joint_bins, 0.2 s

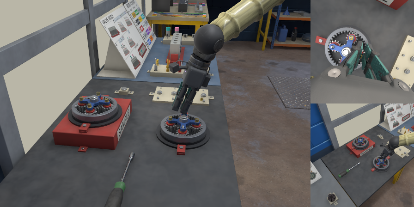R joints 145 53 29 124 -83 -49 40, 663 -290 78, 30 9 -95, 29 -96 0, 9. Torso joints 560. Base. Camera 456 475 509, 32 -82 -47, -93 -36 0

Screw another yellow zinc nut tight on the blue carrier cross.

130 113 123 127 127 120 204 0 128 128 128 128
